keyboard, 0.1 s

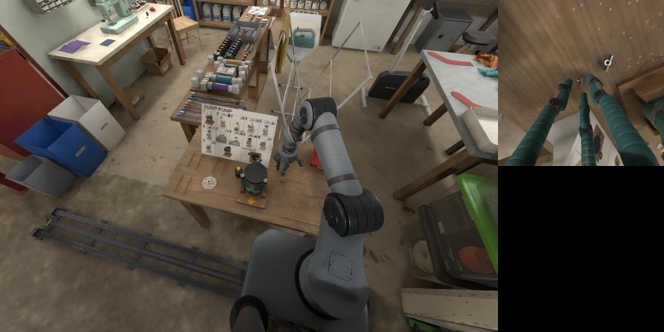R 188 879 536, 0 100 0, -1 0 -100, 36. Base. Head 15 57. Camera 914, 0 84 54, 100 0 0

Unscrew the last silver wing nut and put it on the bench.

> a2 r16 s1 e5 z9
